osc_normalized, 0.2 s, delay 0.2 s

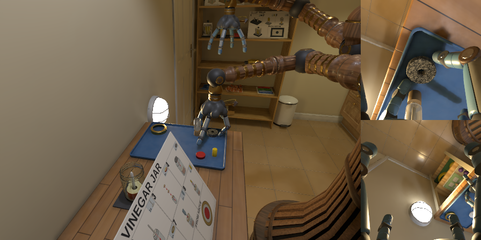R 688 -320 359, 0 0 -100, 0 100 0, 195, tips 0 -110 179, 109 0 179, 0 109 179, -109 0 179. L 593 86 23, 0 0 -100, -100 6 0, 67, tips 0 43 179, 145 0 159, 0 -43 179, -145 0 159. Base. Camera 299 912 586, 44 -75 -50, -87 -50 -2

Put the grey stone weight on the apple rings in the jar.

[0.000, 0.000, 0.000, 0.000, 0.000, 0.000, -1.00, 0.000, 0.000, 0.000, 0.000, 0.000, 0.000, 0.000, 0.000, 0.000, 0.000, 0.000, 0.000, 0.000, 0.000, 0.000, 0.000, 0.000, 0.000, 0.47, 0.000, -0.022, 0.000, 0.000, 0.000, 0.000, 0.000, 0.016, 0.000, 0.000, 0.000, 0.000, 0.000, 0.000, 0.000]
